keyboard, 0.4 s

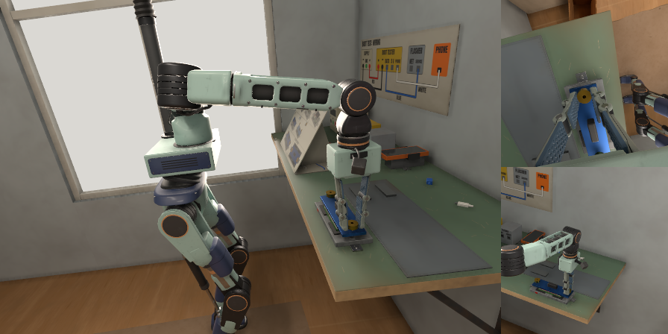R 192 375 562, 0 100 0, -100 0 -7, 25. Base. Camera 436, -4 36 93, 99 12 0

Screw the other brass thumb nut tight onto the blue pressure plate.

> f1 e48 x8
